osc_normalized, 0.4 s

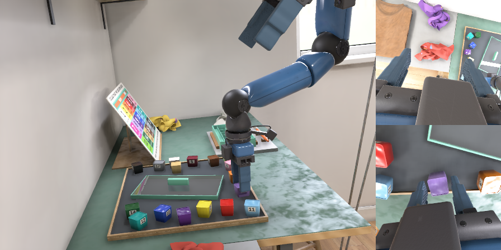R 406 -187 44, 0 0 -100, -6 -100 0, 44. L 495 132 438, 63 -13 -77, -20 -98 0, 94. Camera 750 650 457, -24 -94 -25, -96 27 -10

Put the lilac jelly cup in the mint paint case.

[0.000, 0.000, 0.000, 0.000, 0.000, 0.000, 0.42, 0.000, 0.000, 0.000, 0.000, 0.000, 0.000, -1.00]
